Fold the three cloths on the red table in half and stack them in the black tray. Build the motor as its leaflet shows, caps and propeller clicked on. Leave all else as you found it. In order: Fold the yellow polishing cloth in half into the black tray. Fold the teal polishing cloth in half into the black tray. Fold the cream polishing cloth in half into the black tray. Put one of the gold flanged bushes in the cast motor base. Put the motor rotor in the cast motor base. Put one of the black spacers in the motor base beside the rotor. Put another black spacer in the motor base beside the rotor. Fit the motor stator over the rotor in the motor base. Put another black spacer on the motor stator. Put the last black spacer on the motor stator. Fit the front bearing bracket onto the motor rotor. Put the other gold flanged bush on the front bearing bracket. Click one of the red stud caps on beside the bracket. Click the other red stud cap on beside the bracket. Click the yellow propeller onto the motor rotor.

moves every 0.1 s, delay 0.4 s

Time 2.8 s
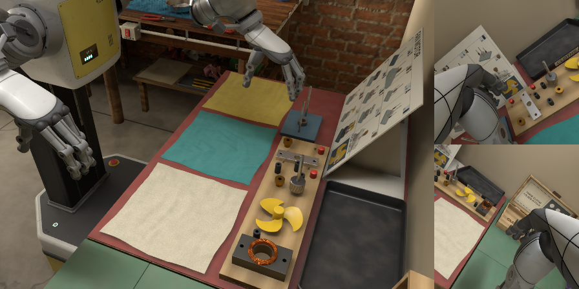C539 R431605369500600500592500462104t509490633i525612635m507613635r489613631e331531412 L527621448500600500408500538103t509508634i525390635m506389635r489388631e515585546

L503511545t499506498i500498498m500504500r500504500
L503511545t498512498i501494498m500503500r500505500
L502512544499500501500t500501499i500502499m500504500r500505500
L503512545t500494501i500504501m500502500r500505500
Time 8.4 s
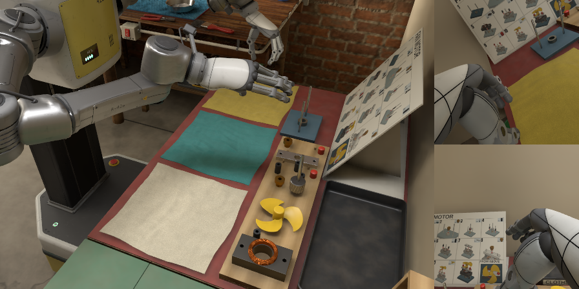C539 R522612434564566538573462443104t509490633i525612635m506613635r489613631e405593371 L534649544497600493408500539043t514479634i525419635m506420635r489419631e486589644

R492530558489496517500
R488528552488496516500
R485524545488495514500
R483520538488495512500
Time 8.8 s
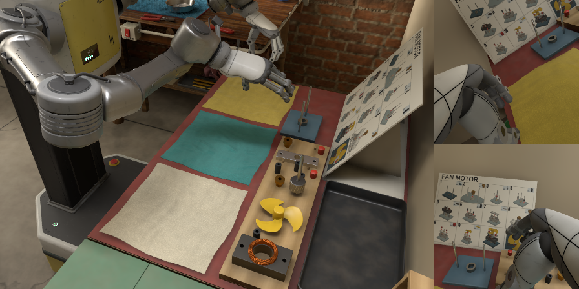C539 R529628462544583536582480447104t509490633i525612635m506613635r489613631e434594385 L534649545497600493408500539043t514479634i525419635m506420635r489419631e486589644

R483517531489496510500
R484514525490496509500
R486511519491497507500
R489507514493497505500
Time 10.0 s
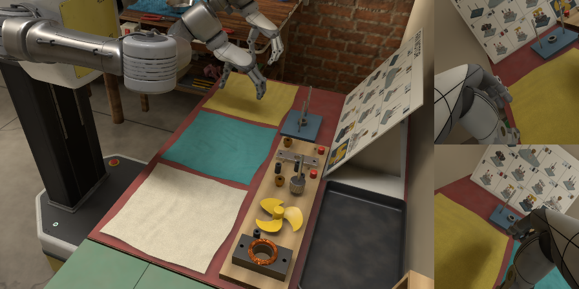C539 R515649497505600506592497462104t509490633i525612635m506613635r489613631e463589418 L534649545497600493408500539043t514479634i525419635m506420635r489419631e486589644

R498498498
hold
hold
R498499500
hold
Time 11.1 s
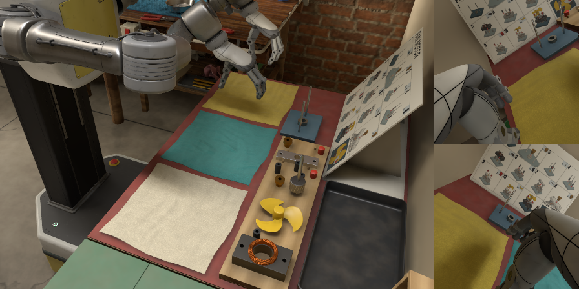C539 R515649497505600506592497461104t509490633i525612635m506613635r489613631e463589418 L534649545497600493408500539043t514479634i525419635m506420635r489419631e486589644

R499507499t500502500i500504498m500497500r500498500 L499507498
R499509499t500500499i500502498m500494500r500496500 L498508498
R499509500t501504500i500494499m500491500r500494500 L498509498
R499509500t501507500i500491500m500489500r500492500 L499509498500500499500
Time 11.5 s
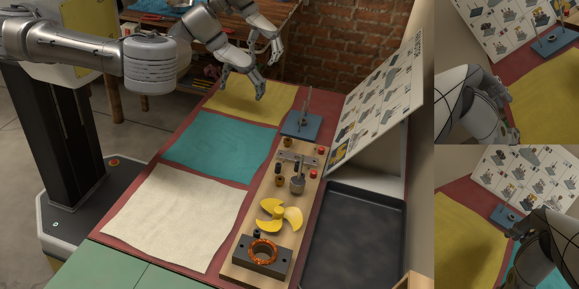C539 R515650497505600506592498462095t510495634i524604637m506610635r489609631e463590418 L534650544497600493408500539043t514479634i525419635m506420635r489419631e486590644

R500509500t501508500i500490500m500489500r500491500 L499509498
R499509500t502510500i500490500m500489500r500490500 L499509498
R499509500t502510500i500490500m500495500r500489500e501503502 L498509498
R499509500t502510500i500490500m500495500r500489500e501504502 L498508499499500499500
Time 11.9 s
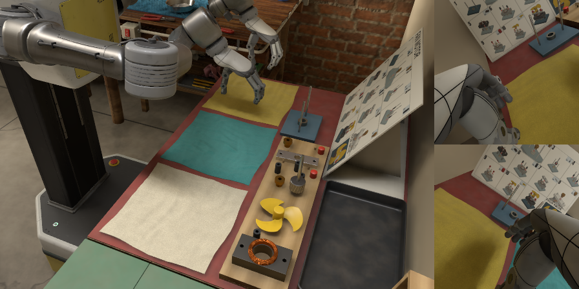C539 R515654497505600506592498462088t510499634i524604636m506604635r489604631e463593418 L534654544498600493408501539043t514479634i525419635m506420635r489419631e487593643

R499509500t502509500i500490500m500494500r500489500 L499508499
R499509500t501508500i500496500m500495500r500495500 L499509499
R499509500t500503500i500496500m500495500r500496500 L499509499
R499509500t500502500m500495500 L498509499
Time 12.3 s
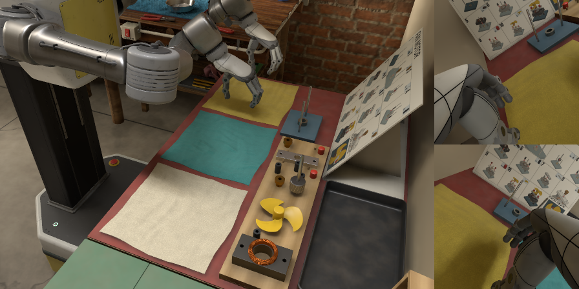C539 R515658497505600506592498461065t512510634i524591636m506591635r489593631e464595419 L534658543498600493408501538043t514479634i525419635m506420635r489419631e488596643

R499509500t500506499i500495499m500498499 L498509499
R499508500t501520496i500488498m500495499 L498509499
R499508500t500500501i501500500m500498500 L499508499
R499507500t499495501 L499507499
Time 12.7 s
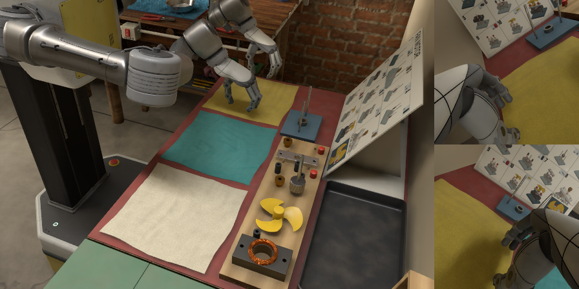C539 R515662497505600506592498462048t513520634i524583636m506585635r489583631e464598419 L534662543499600492408502539043t514479634i525419635m506420635r489419631e488599642

R499505500 L499505499
R499503500i500502500 L499503499
R499502499 L498501499
R498501499t500499500
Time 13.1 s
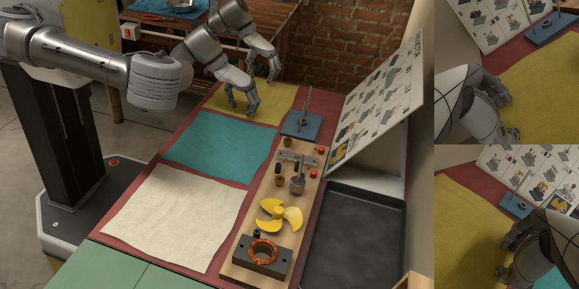C539 R515665497505600506592498461031t515531633i524575635m506581635r489582631e464601420 L534665543499600492408502538043t514479634i525419635m506420635r489419631e488602642

L499500500
hold
R499500499499500500500
Rt500498500
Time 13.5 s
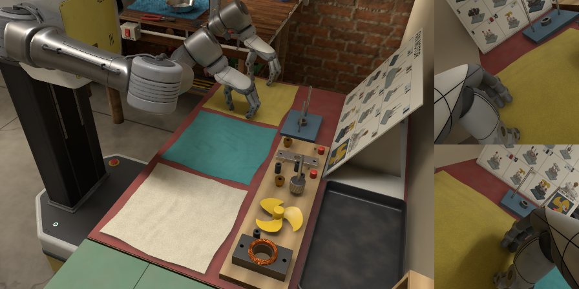C539 R515668498505600506592497462043t514522634i525580635m506580635r489582631e464602420 L534668542499600492408502538043t514479634i525419635m506420635r489419631e488603642

Rt500501500i500499500m500499500r500498500 Lt500499500i500501500m500501500r500501500
R499501499t500505500i500497500r500495500 L499500499t500495500i500503500m500502500r500504500
Rt502520496i499489498m500495499r500494500 Lt502478495i499512498m500506498r500506500
Rt500501500i500499500m500498500r500499500 Lt504463488i498520495m500511497
Lt504464487i498520495m500512497r500505500
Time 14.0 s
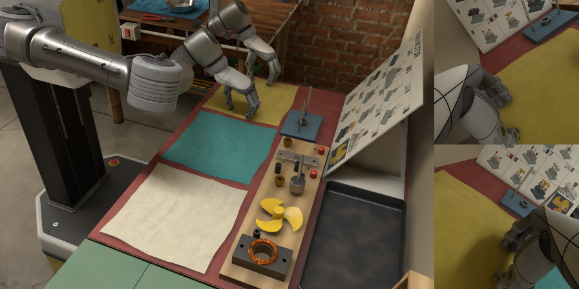C539 R515668497505600505592497461042t514522634i525580635m506580635r489582631e464602420 L534668542499600492408502539043t514479634i525419635m506420635r489419631e488603642

Rt498490502 L499499500t497517504i501491502m500497502r500497500
Rt499495501i500499500m500499501r500498500 Lt495526509i501488504m500495503r500499500
Rt500505499i499495499m500499500r500494500 L499499500
Rt501518495i499488497m500495498r500494500 Lm500497501
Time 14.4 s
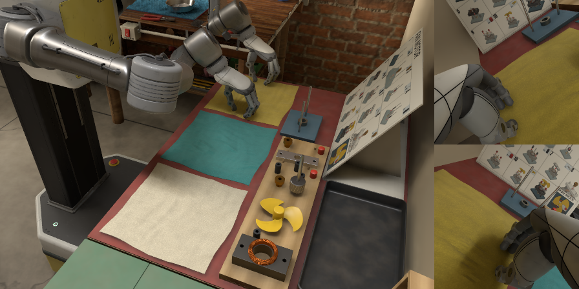C539 R515668497505600505592498461027t516532633i525573634m506577634r489577631e464602420 L534668542499600492408502539015t517460630i524431633m506425634r489424631e489603642

Rt502526491i499485496m500492497 Lt499505501m500497501
Rt501518495i499490498r500497500 Lt499506501
Rt497483505i501509503m500502502r500503500 Lt499506501
Rt496479507i501509504m500503503r500501500 Lt500502500m500499500r500503500
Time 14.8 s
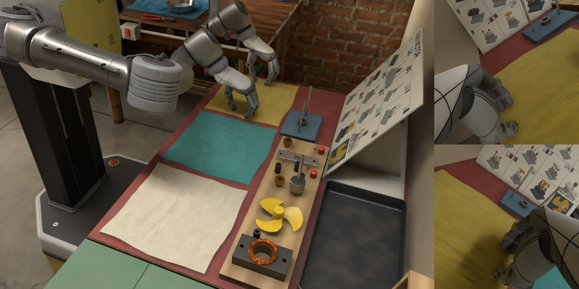C539 R515668497505600505592497461031t515529633i525576635m506577635r489576631e464602420 L534668542499600492408503538028t515470633i524425635m506426635r489424631e488603642

Rm500502502 Lt500492498i500506498m500502499r500507500
Rt499492501 Lt502481495i499512497m500506498
Rt499494501m500501501 Lt503471490i499517495m500509497
Rt500498501i500497500m500498501r500497500 Lt504463481i498521492m500513495
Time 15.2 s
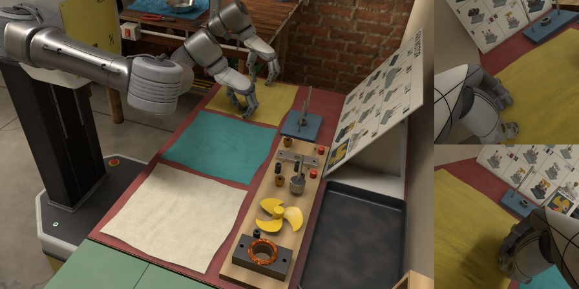C539 R515668497505600505592497461000t519550628i524563632m506570633r489572631e464602420 L534668542499600492408503538029t515471634i524425636m506426635r489424631e489603642

Rt500507499i499494498m500499500r500494500 Lt503469482i498519492m500513496r500503500
Rt502520494i499487496m500496498r500494500 Lt496521508i501492504m500494504r500499500
Rt503529489i498484494m500492497r500495500 Lm500491505
Rt504534483i498481492m500489496 Lt496520508i501496502m500494504r499500500
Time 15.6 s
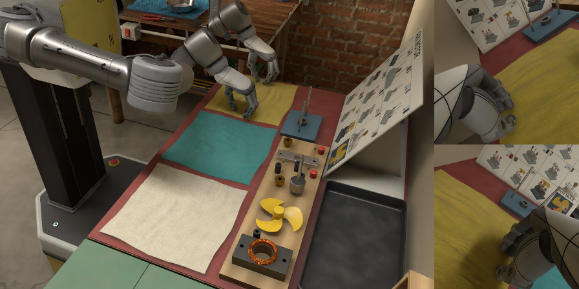C539 R515668497505600505592497461024t516532633i525572636m506571635r489573631e464602420 L534668542499600492408502538005t518454629i524437633m506430633r489431631e488603642

Rt503529483i498482492m500489496r500497500 Lr500502500
R499499500t497483507i501506503m500504503r500502500 Lt499504501r500502500
Rm500507504 Lm500500501
Rt497483507i499503502m500504504r500499500 Lt500500501i500503500m500502500r500503500
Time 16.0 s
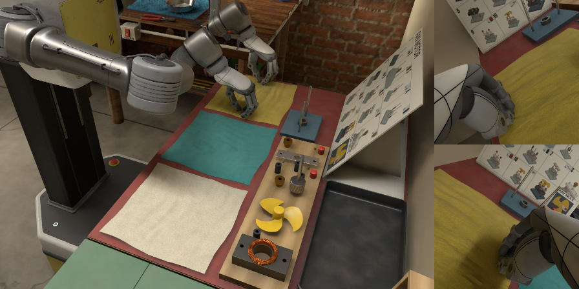C539 R515668497505600505592497461000t519548629i524560632m506567633r489567631e464602420 L534668542499600492408502538008t517459632i524434635m506434634r489431631e488603642

Ri500500501r500498500 Lt500495499i500503499m500501500r500505500
Lt502478492i498512496m500506497r500505500
Rt499496501 Lt504464483i497519492m500511495r500504500
Rt500500501i500497500m500498501r500497500 Lt506457473i497525488m499515493
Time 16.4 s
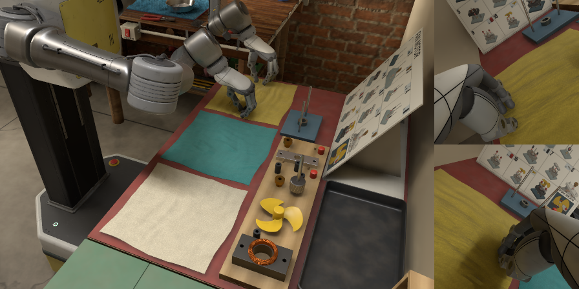C539 R515668497505600505592497461004t518543632i525564635m506564634r489567631e464602420 L534668542499600492408503538015t516464634i525433635m506433635r489433631e488603642

Rt501510497i499493498m500497499r500494500 Lt505464474i497524487m499512495
Rt502524491i498486495m500493497r500494500 Lt497514506i502497502m500494504r500499500
Rt503528488i498485494m500491496r500495500 Lt497513506i501499501m501491506r499500500
Rt499493502i501503501m500500501r500502500 Lt499493497i498511496m501497502r500503500
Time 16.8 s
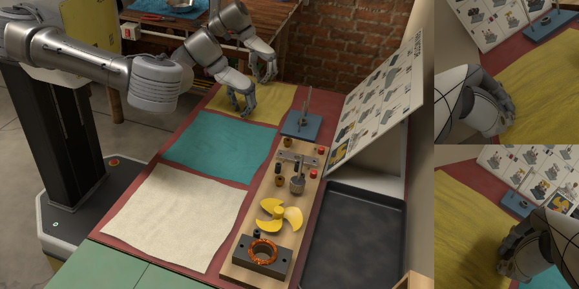C539 R515668497505600505592497461009t517539634i525564636m506564635r489565631e464602420 L534668542499600492408502538000t519450630i524440633m506439633r489438631e488603642

Rt498490503i500503501 Lt498508503i500501501m501497502r500499500
Rt499493503i500500501m500501502r500496500 Lt499503502m500500501r500502500
Rt500500502i500497501m500498502r500495500 Lt499504503i501501501m500502502r500505500
Ri500495500m500497501r500494500 Lt500499501i501504500r500505500
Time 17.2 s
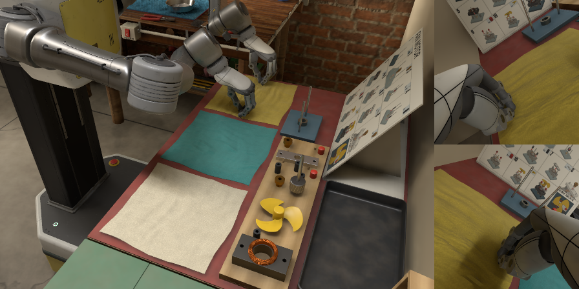C539 R515668497505600505592497461000t519550631i525558634m506558633r489559632e464602420 L534668542499600492408502538000t518452632i525438635m506441633r489438631e488603642

Rt501504500i500494499m500496500r500494500 Lt500498501i500505500m500503501r500505500
Rt501506500i500494499m500495500 Lt501497500i500505500m500505500r500505500
Rm500499500 Lt501495500i500506499m500505500
Rt501510496i498495498m500497498 Lm500501500
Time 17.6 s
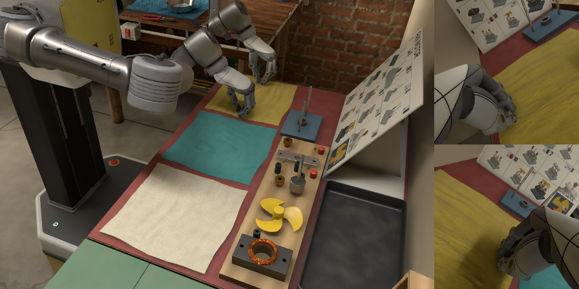C539 R515668497505600505592497461000t517543634i525560636m506558635r489558632e464602420 L534668542499600492408503538000t518455633i524439635m506441634r488440631e488603642

Rt504533484i495482492m499489494 Lt502478492i497512495m499506497
Rt508550467i492472484m499483491 Lt506458476i493524488m499513492
Rt509554461i492466480m499483491 Lt509445459i490533480m498518489
Rt509551462i493464479m499488493 Lt509448460
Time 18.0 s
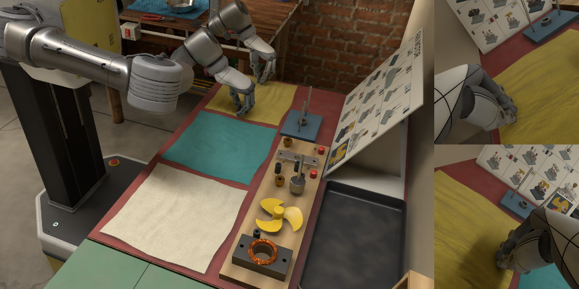C539 R515667497505600505592497461000t517545636i526555636m506556636r489551632e464602420 L534667542500600492408503539000t518455635i526444636m507445636r488447632e489603642

Rt508547463m500495497 Lt508452463m499508495
Rt507546464i489463479 Lt507454464m500502499
Rt507546464 Lt507454465
Rt507545465 Lt507454464m500502499
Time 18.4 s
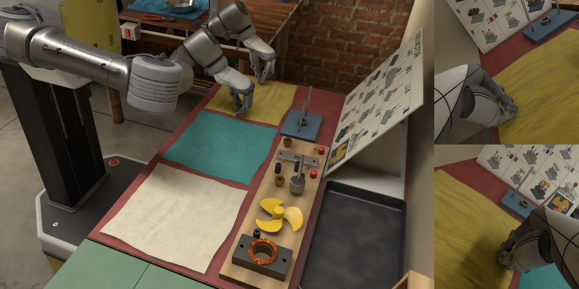C539 R515668497505600505592497461000t519553633i526558637m505543629r489551632e464602420 L534668542499600492408503539000t519447633i527443637m506454631r489448632e488603642

Rt507545465 Lt507455464
Rt507545465 Lt507455464
Rt507545465 Lt507455464
Rt507544465 Lt507455464
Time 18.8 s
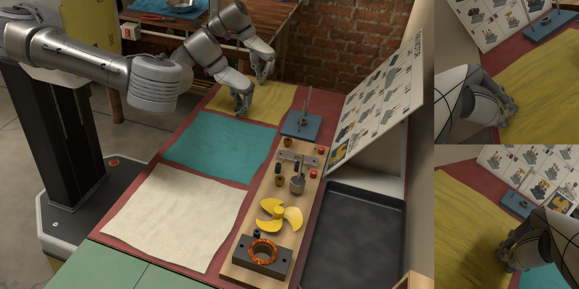C539 R515668497505600505592497461000t520556632i528559637m505539627r489551632e464602420 L534668543499600492408503538000t520444632i528442637m505459627r489448632e488603642

Rt507544465 Lt507455464
Rt507544465 Lt507455464
Rt507544465 Lt507455464
Rt507544465 Lt507455464
Rt507544465 Lt507455464
Rt507544465 Lt507455464
Rt507544465 Lt507455464
Rt507544465 Lt507455464
Rt507544465 Lt507455464
Rt507544465 Lt507455464
Rt507544465 Lt507455464
Rt507544465 Lt507455464
Rt507544465 Lt507455464
Rt507544465 Lt507455464
Rt507544465 Lt507455464
Rt507544465 Lt507455464
Rt507544465 Lt507455464
Rt507544465 Lt507455464
Rt507544465 Lt507455464
Rt507544465 Lt507455464
Rt507544465 Lt507455464
Rt507544465 Lt507455464
Rt507544465 Lt507455464
Rt507544465 Lt507455464
Rt507544465 Lt507455464
Rt507544465 Lt507455464
Rt507544465 Lt507455464
Rt507544465 Lt507455464
Rt507544465 Lt507455464
Rt507544465 Lt507455464
Rt507544465 Lt507455464
R499499500t506541469i489466482m500501500r500501500 L499498499t506458469i489533482m499500500
R499496500t502522486i493479490m500509504r500506500 L498495500t502477486i493520490m501492504r500495500
R499494500t499500499i496490496m501513507r500505500 L498494500t499499499i496509497m502488507r500496500
Rt497486503i497500499m501516507r500508500e501495501 Lt497514503i497500499m502484507r500492500
Rt497484502i498504499m501515505r500508500 Lt497517502i497495499m502484505r500491500
Rt497484502i500507499m500514503r500510500 Lt497519501i498492499m500480504r500489500
Rt497485501i499508499m500515502r500510500 Lt497518501i500491500m500482504r500490500
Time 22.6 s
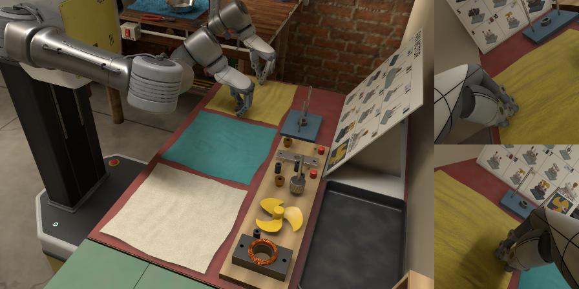C539 R515667497505600505592497461000t520556632i528559637m505541628r489552632e464602420 L534667542499600492408502538000t520444632i528442637m505458628r489448631e488603642

Rm500510501 Li500493500m499488502r500494500
Ri499504500 Lt499504500
Li499500499
Rt500499500
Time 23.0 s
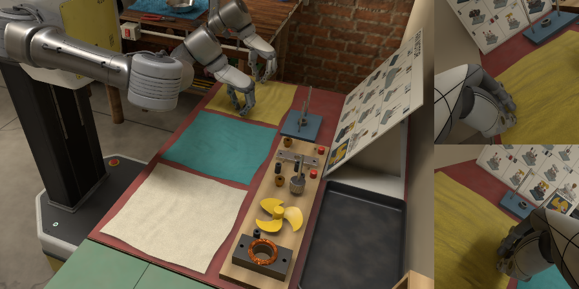C539 R515666497505600505592497461003t517541634i526562636m506559634r489563632e464600420 L534666543499600492408502538001t517457633i526438636m507443633r488437631e488602642

hold
Rt499497500i500502500m500503500r500502500 Lt499503500i500496500m500496500r500496500
Rt499495500i500505500m500505500r500505500 Lt499504500i500494500m500495500r500495500
hold
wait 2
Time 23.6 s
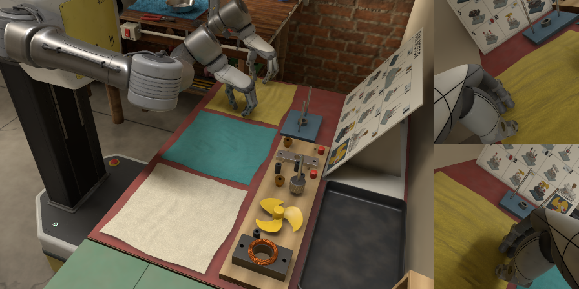C539 R515666497505600505592497461020t516533634i525569635m506569635r489569632e464600420 L534666543499600492408502538021t516468634i525432635m506431635r488431631e488602642

hold
Rt500497500i500502500m500503500r500502500 Lt499504500i500497500m500497500r500496500
Rt499495500i500505500m500505500r500505500 Lt499505500i500495500m500495500r500495500
hold
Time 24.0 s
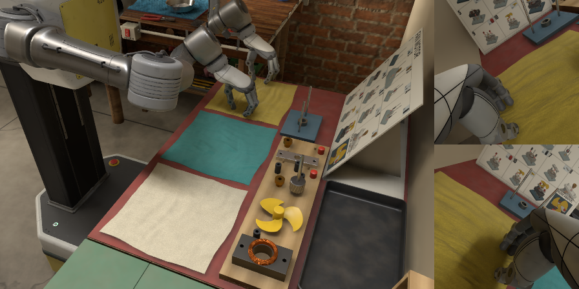C539 R515666497505600505592497461030t515528634i525574635m506574635r489574632e464600420 L534666543499600492408502538030t515472634i525426635m506426635r488426631e488602642

hold
hold
hold
Rt500498500i500502500m500502500r500502500 Lt499504500i500497500m500497500r500496500
Rt499495500i500505500m500505500r500505500 Lt499505500i500495500m500495500r500495500
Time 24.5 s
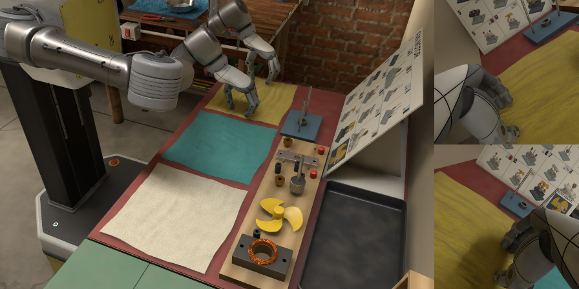C539 R515666497505600505592497461039t514523634i525578635m506578635r489579632e464600420 L534666543499600492408502538039t514477634i525421635m506421635r488421631e488602642

Lt499505500
hold
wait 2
Rt500498500i500502500m500502500r500502500 Lt500503500i500497500m500497500r500497500
Rt499495500i500505500m500505500r500505500 Lt499505500i500495500m500495500r500495500
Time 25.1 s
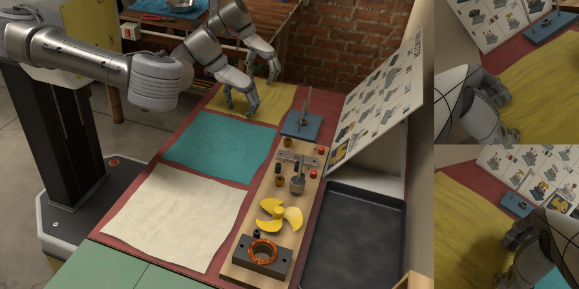C539 R515666497505600505592497461047t513520634i525583636m506582635r489583632e464600420 L534666543499600492408502538048t513481634i525417635m506417635r488417631e488603642

Rt499495500m500505500 Lr500495500
hold
hold
hold
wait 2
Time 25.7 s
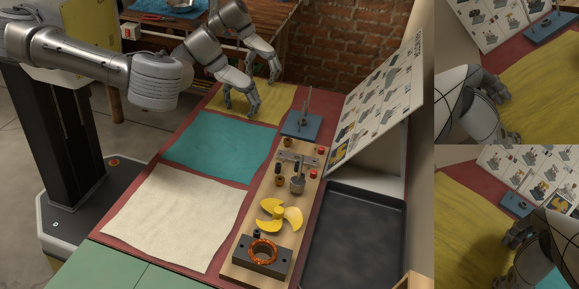C539 R515666497505600505592497461057t513515634i525588636m506587635r489588632e464600420 L534666543499600492408502538058t513486634i525412635m506412635r488412631e488603642

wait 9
R499500500 L499500499
R499501500 L499501499
R499503499 L499502500
R499503499 L499502500
R499503499 L499502500e501500499
R499503500 L499502499e502499498
L499503499
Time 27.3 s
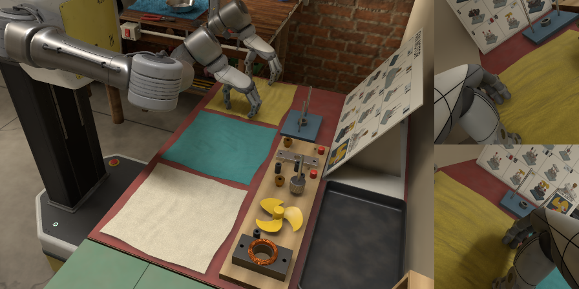C539 R515667498505600505592497461059t512513634i525588635m506589635r489589632e464601420 L534667542499600492408502538059t512487634i525411635m506411635r488411631e488603642

R499504500
hold
Rt500499500
Lm501499500
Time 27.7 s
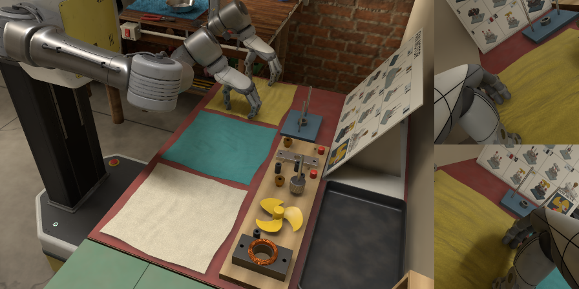C539 R515668498505600505592497462059t512513634i525588635m506589635r489589632e464601420 L534668543499600492408502539060t512487634i525411635m506411635r488411631e489602642

hold
Rt500503500i500498500m500499500r500497500 Lt500498500i500501500r500503500
Rt501513499i499493499m500496499r500494500 Lt501489500i500505500m500503500r500506500
Rt502523497i499488499m500494499 Lt502478497i499511499m499506499
Rt502528495i499487498m500492498 Lt503467494i499516498m499509499
Rt503532493i499487498m500491499r500496500 L500503499t504459489i499520496m500512498r500503500
Rt501519496m500492500r500494500 Lt502476493m500511499r500506500
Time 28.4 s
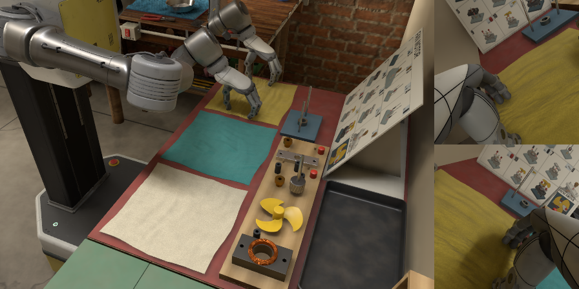C539 R515668498504600505592498462059t512513634i525588636m506589635r489589632e464601420 L534668543499600493408502539060t512487634i525411635m507411635r488411631e489602642

Rt499501501i500497500r500492500 Lt498496500i500506500m500510500r500509500
Rt497493503i501501501m500495501r500492500 Lt496511505i500498502r500510500
Rt497491503r500494500 Lt496513506i500496503r500508500
Rt498493502i501502501r500496500 Lt497510504m500506500r500506500
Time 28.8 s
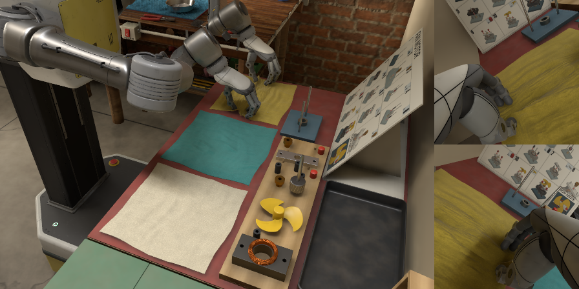C539 R515668498504600505592498462031t516532632i524575634m506583634r489583632e464602421 L534668542499600492408502539027t516464631i524425634m506417634r488417631e489603642

Rt498495502i500502501r500499500 Lt498506502i501497501m500505500r500502500
Rt498491502i500505501m500499500r500504500 Lt498509502i501494501m500501501r500496500
Rt497486502i500509501m500502501r500509500 Lt497515502i501489501m500496501r500489500
Rt497484502i500509501m500504501r500511500 Lt497517501i500488500m500494500r500487500
